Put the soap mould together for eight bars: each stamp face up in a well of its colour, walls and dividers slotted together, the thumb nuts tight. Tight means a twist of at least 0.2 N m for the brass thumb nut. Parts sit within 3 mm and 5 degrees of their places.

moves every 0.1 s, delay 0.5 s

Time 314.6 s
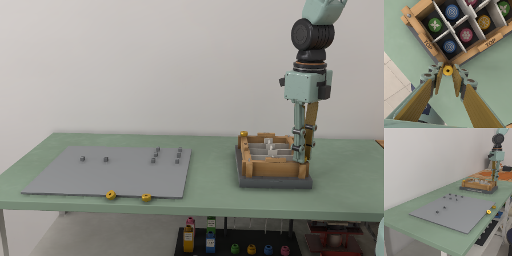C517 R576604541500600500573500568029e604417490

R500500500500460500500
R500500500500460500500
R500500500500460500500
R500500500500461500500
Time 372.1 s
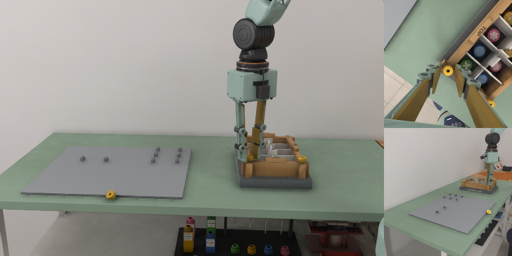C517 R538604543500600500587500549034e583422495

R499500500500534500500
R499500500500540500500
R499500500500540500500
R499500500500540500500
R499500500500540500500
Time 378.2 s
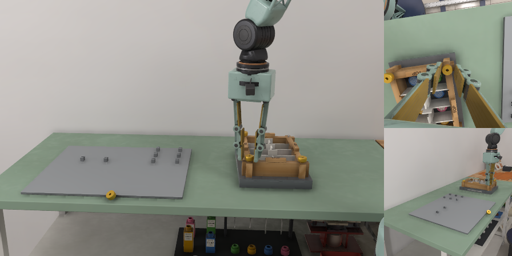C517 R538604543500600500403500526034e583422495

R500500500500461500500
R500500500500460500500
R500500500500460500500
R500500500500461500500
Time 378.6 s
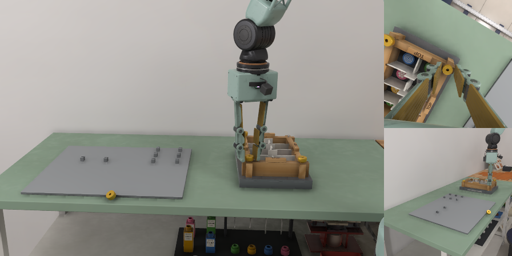C517 R538604543500600500406500466034e583422495

R500500500500461500500
R500500500500461500500
R500500500500460500500
R500500500500460500500
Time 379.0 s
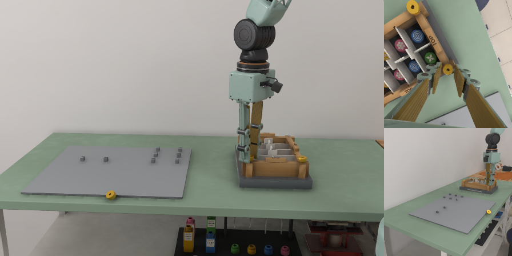C517 R538604543500600500443500418034e584422495

R500500500500461500500
R500500500500461500500
R500500500500461500500
R500500500500461500500
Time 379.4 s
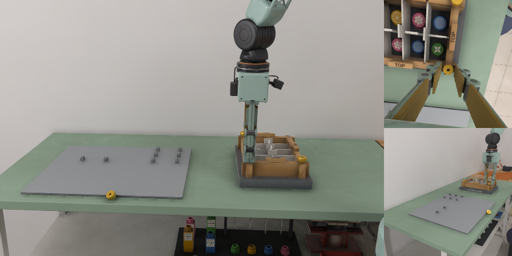C517 R538604543500600500500500400034e584422495

R500500500500460500500
R500501500500460500500
R500501500500461500500
R500500500500461500500
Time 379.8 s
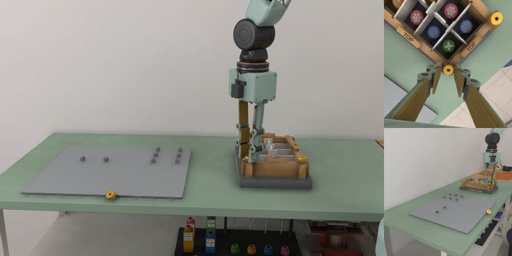C517 R538604543500600499557500418034e583422495

R500499500500461500500
R500500500500461501500
R500500500500461501500
R500500500500465500500
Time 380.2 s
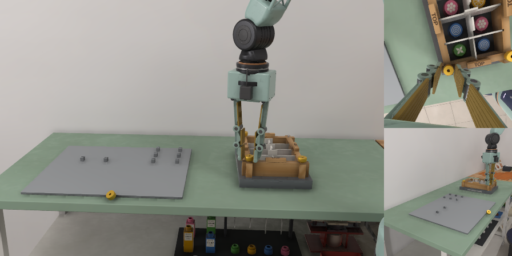C517 R538605543500600499594499466034e583422495

R500500500500480500500
hold
hold
R500500500500501500466
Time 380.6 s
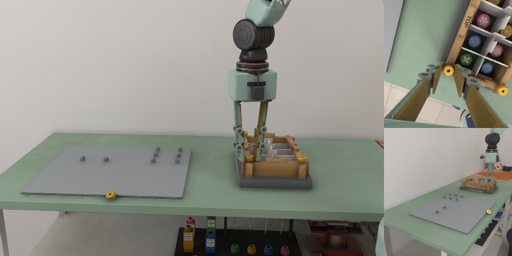C517 R538605543500600500597500525034e583422495

hold
hold
hold
hold
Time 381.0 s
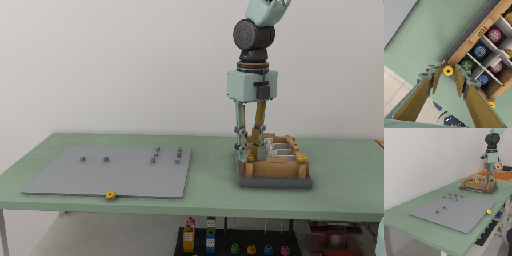C517 R538604543500600500587500549034e583422495

hold
hold
hold
R499500500500517500500
R499500500500534500500
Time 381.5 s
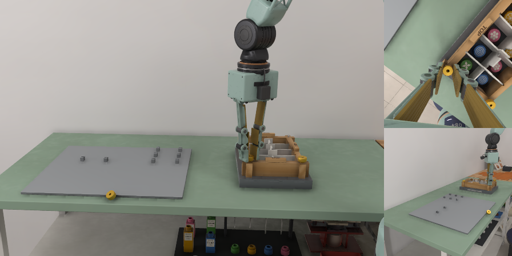C517 R538605543499600499587501548025e584422495

R499500500500540500500
R499500500500541500500
R499500500500541499500
R499500500500540499500
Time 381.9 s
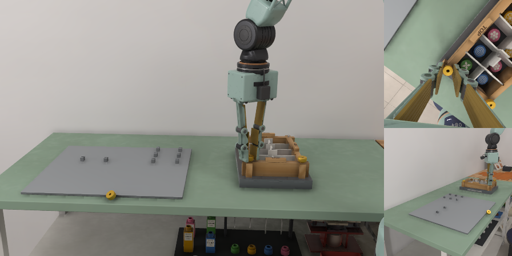C517 R538605543500600500589500546024e584422495

R499500500500540500500
R498500500500541501500
R498500500500541501500
R498500500500541500500
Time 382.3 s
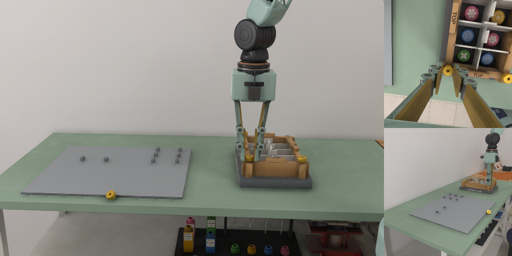C517 R538605543500600500599500487024e584422495

R498500500500541500500
R498500500500540501500
R498500500500540501500
R498500501500541501500
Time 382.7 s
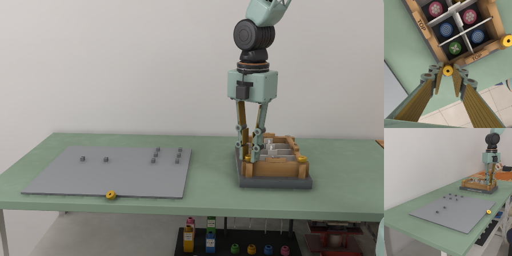C517 R538605543500600500573500432024e583422495

R498500501500541500500
R498500501500541501500
R498500501501541501500
R498500501501540501500
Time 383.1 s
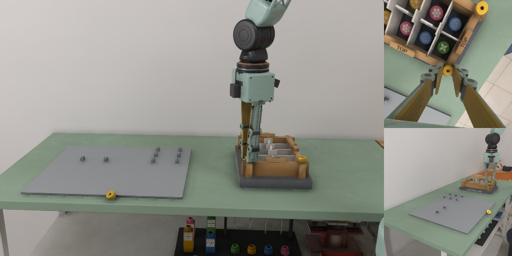C517 R538605543500600500521500402024e583422495

R498500501500540500500
R498500501500541500500
R498500501500541501500
R498500501501541501500
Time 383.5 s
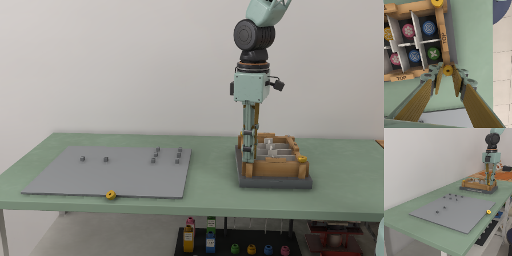C517 R538605543500600500460500409024e583422495

R498500501501540500500
R499500501500540500500
R499500502500541501500
R499500501500541501500
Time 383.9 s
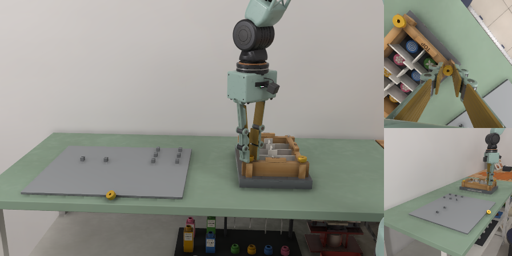C517 R538605543501600499414500449024e583422495

R499500501501541500500
R499500501501541500500
R499500501501540500500
R499500501500540501500
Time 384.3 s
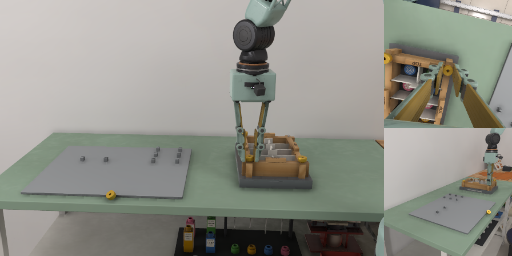C517 R538605543500600500400501508024e583422495

R499500501500540501510
R499500501500528501508
R499500501500512500500
hold
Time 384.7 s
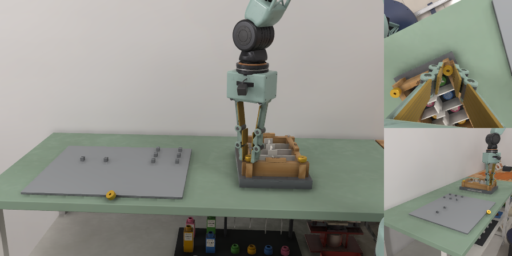C517 R538605543501600500423501564024e583422495

hold
hold
hold
hold
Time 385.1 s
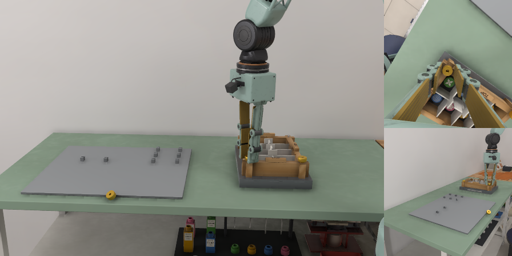C517 R538605543500600500460500592034e583422495

R500500500500482500500
R500500500500465500500
R500500500500460500500
R500500500500459500500
R500500500500459500500
R501500500500461500500
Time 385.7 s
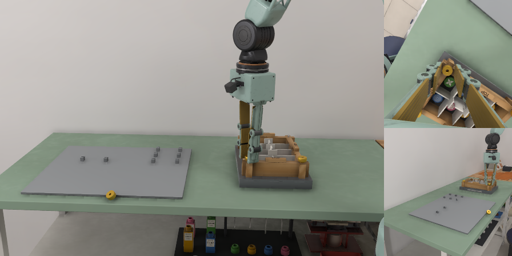C517 R538605543500600500461500592034e583422495

R501500500500461500500
R500499500500461500500
R500499500500462500500
R500500500500466500500
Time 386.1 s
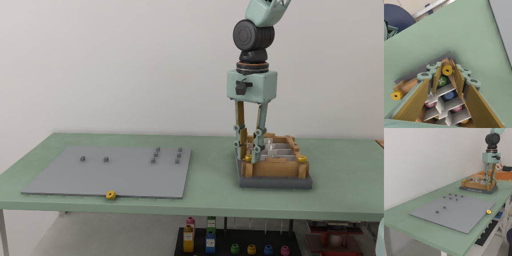C517 R538605543500600500417500556034e583422495

R500500500500481500500
R500500500500495500500
hold
R500500500500501500466
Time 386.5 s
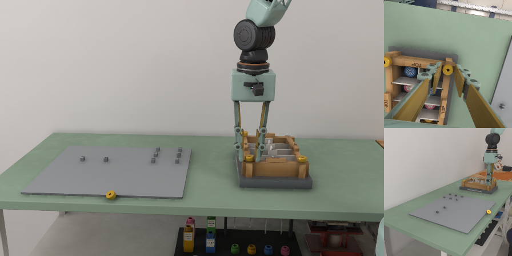C517 R538605543500600500400500499034e583422495

hold
hold
hold
hold
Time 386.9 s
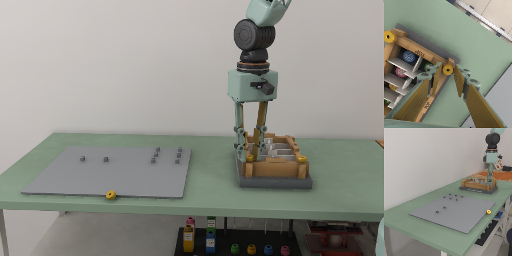C517 R538604543500600500406500467034e584422495

hold
hold
hold
R500500500500511500500
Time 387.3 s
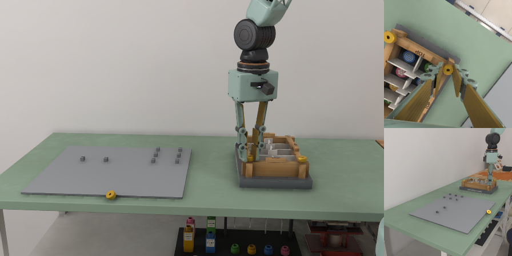C517 R538604543500600500405500468024e584422495

R500500500500523500500
R500500500500528500500
R500500500500489500500
hold
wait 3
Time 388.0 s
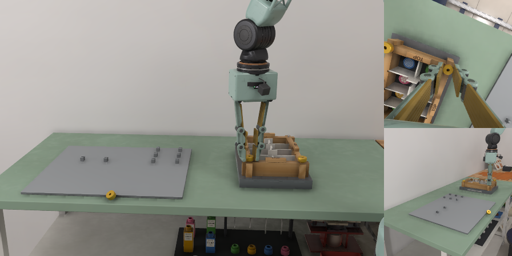C517 R538604543500600500401500489025e584422495

R500500500500512500500
R500500500500524500500
R500500500500528500500
R500500500500528500500
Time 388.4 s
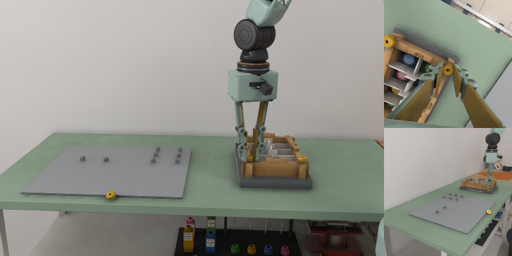C517 R538604543500600500403500474024e584422495

R500500500500527500500
R500500500500525500500
R500500500500516500500
hold
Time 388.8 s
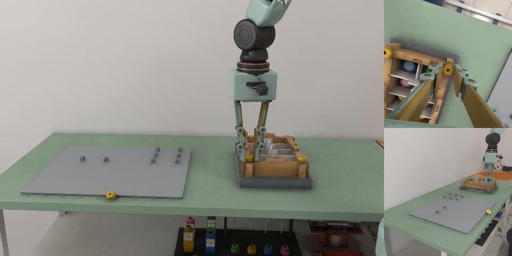C517 R538604543500600500400500497025e584422495

hold
R499500500500500500510
R499500500500500500509
R500500500
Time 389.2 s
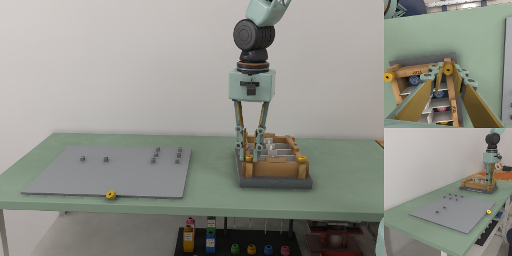C517 R538604543500600500406500534025e583422495

hold
hold
hold
R500495500
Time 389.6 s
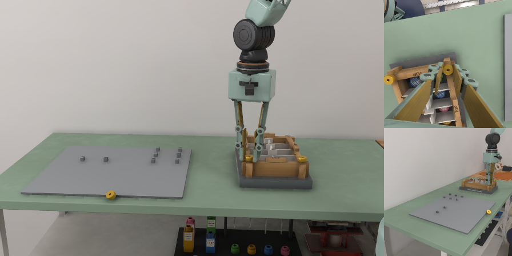C517 R538604543500600500407500536031e583422495

R499489500
R496483499
R491481498
R478483494500502500500
R464488491500503500500
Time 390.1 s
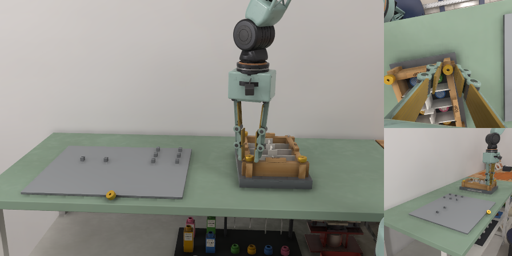C517 R538604543500600500407500536034e583422495

R454493488499505500500
R450496488499506501500
R447498487499507501500
R446499486499507501500
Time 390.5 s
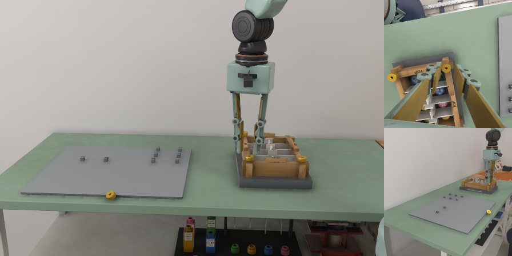C517 R536598543500600501407500536034e587420490

R446501486499507502500
R447502487499507503500
R447501487499507503500
R446501487499507502500
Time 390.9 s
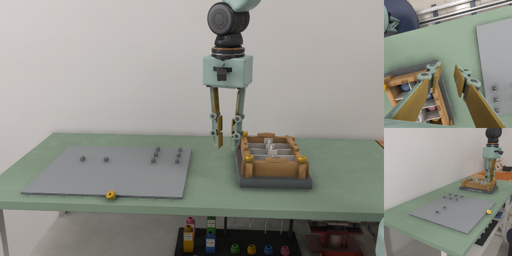C517 R518594538501600501410501543034e579422488

R446501487499508502500
R447501487500508502500
R447502487500507503500
R447504486499507503500
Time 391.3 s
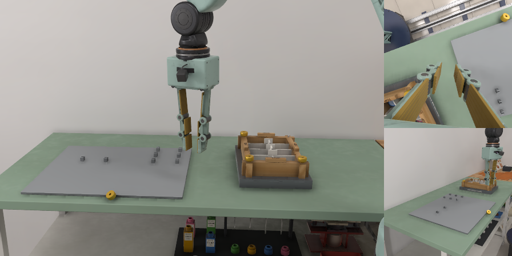C517 R495593532502600501415501553034e565426487

R449510487499507502500
R451516488500507502500
R459524490500505503500
R469530493500504503500
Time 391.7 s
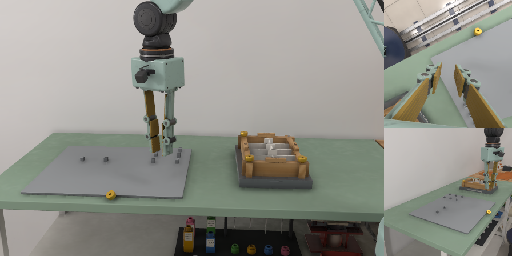C517 R472593526502600501422501562034e551433486

R480531496
R490528498
R497518500
R499512500
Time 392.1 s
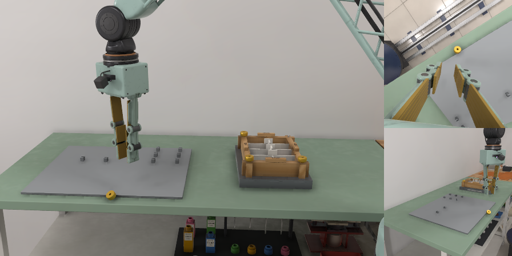C517 R449597520502600500429501570034e536442485

hold
R500502500
hold
hold
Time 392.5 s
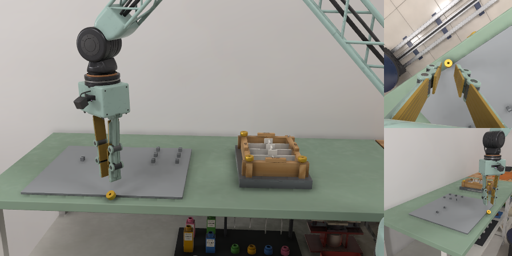C517 R440609518502600500432501573034e525451486

R501505500500501500500
R501510500
R501516500
R501519500
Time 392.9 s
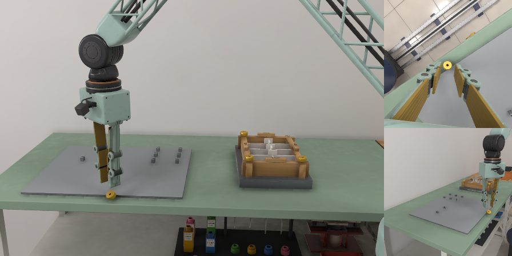C517 R440612518500600500431500573034e524452487

R500516500501500499500
R500510500
hold
R500501500
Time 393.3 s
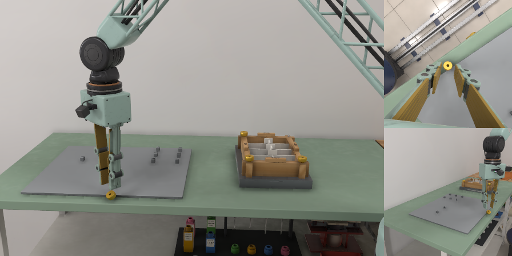C517 R440615518500600500432500573034e523452487

hold
R500500500500500500466
hold
hold
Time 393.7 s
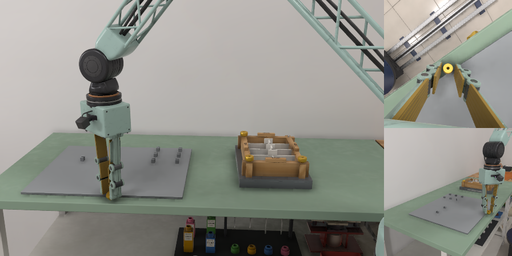C517 R440621518501600501432500573034e520456488

hold
hold
hold
R500495500
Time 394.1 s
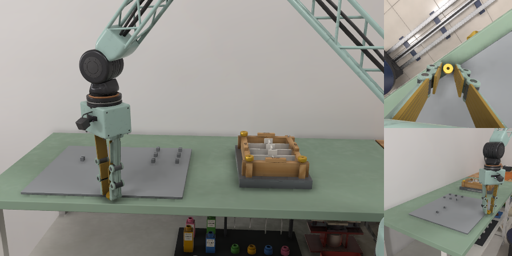C517 R440621518501600501432500573028e520456488

R500488500
R501478500500499500500
R502470501500498500500
R508460505500495499500
R515455509500490497500
R526459515499483495500
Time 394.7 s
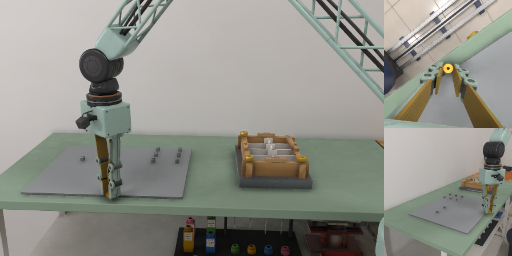C517 R440620518501600501432500573025e520455488

R535468521499478493500
R542480526499476492500
R545489527499474491500
R547496528498473491500
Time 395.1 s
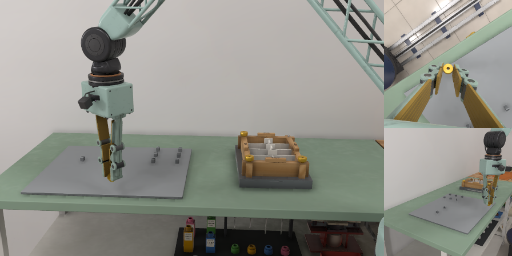C517 R442605519501600502428499569025e527449486

R548499528498473491500
R548501529498473491500
R548501528497473491500
R548500529497473490500
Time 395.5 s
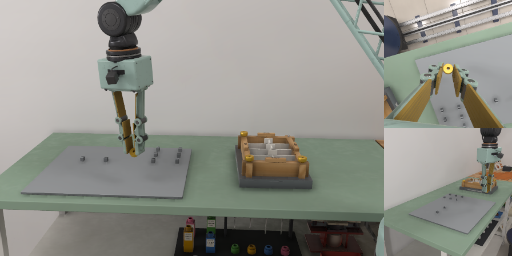C517 R458593529507600502409506541025e539441487

R548500528496473490500
R547501528495473490500
R548501529495473490500
R548501528494474490500
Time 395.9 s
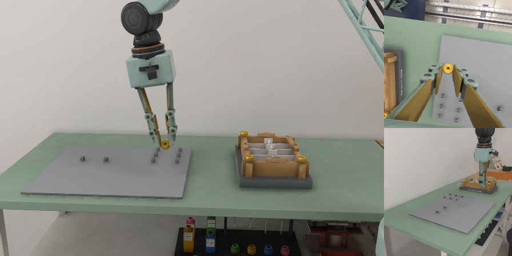C517 R478592541516599503401516501025e546438493

R548500528494474490500
R548500528493474491500
R548500528493474491500
R548500528492474490500
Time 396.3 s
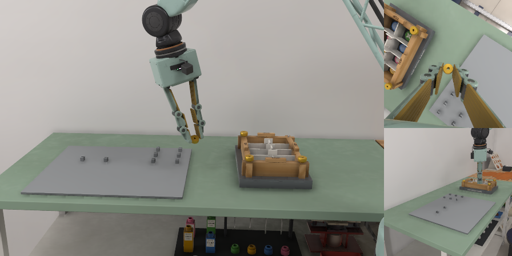C517 R499592553526596504412525460025e552436498

R547501528492475489500
R547501529491475489500
R548500528490475490500
R548500528490475490500
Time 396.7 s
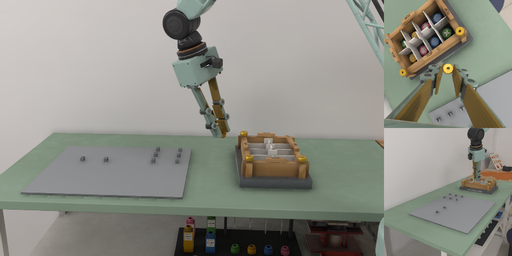C517 R520592566535594505438527427025e558435504

R548500528490476490500
R547502528491479491500
R546503528492483492500
R543506526494487494500
